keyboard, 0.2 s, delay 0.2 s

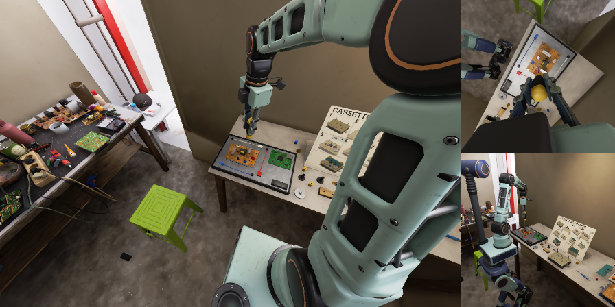R 73 418 441, -1 100 0, -43 -1 90, 28. Base. Camera 1462, 0 80 60, 100 0 0

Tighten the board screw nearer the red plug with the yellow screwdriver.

> d9 s15 q16 x9
